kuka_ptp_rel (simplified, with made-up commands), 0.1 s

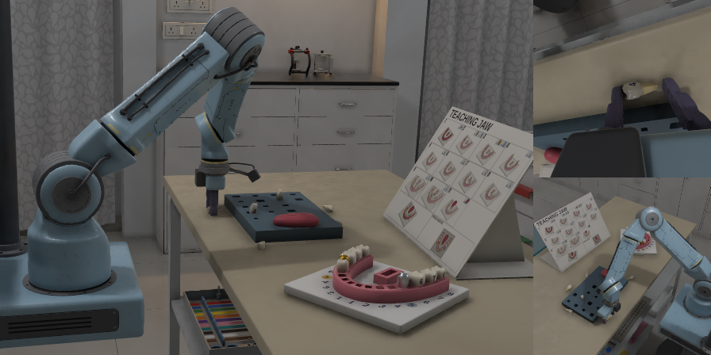R joints -5 47 53 117 -68 53 -100, 389 309 14, 0 1 -100, 4 100 1, 51. Torso joints 523. Base. Camera 41 -1372 494, 26 94 -23, 96 -26 3

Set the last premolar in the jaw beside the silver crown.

PTP_REL {A1 0.61, A2 -0.07, A3 0.61, A4 -0.08, A5 0.51, A6 0.10, A7 -1.14}
